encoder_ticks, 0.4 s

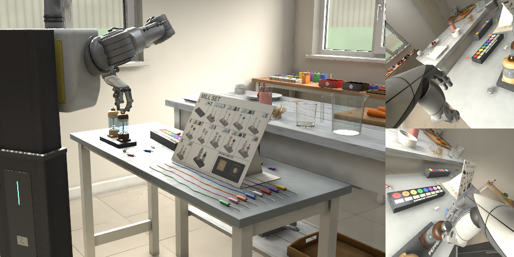R joints 101 20 -101 87 -73 100 4, 477 -2 172, -1 1 -100, -23 -97 -1, 31, tips 15 27 135, 26 74 136, 6 74 135, -11 43 71. L joints 66 63 -58 96 96 -58 -14, 702 235 221, -3 -1 -100, -53 85 0, 61, tips 12 -12 134, 25 -89 135, 7 -89 135, -11 -44 71. Torso joints 723. Base. Camera -1281 -1116 529, 89 39 -22, 40 -92 0
3197,2273,901,3033,1219,3184,2092,31,15,27,135,26,74,136,6,74,135,-11,43,71,2796,2759,1393,3145,3142,1390,1894,61,12,-12,134,25,-89,135,7,-89,135,-11,-44,71,723,0,0,2048

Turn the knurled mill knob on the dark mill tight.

3264,2291,888,3224,974,3096,1779,31,15,27,135,26,74,136,6,74,135,-11,43,71,2796,2758,1393,3144,3141,1391,1894,61,12,-12,134,25,-89,135,7,-89,135,-11,-44,71,724,0,0,2048
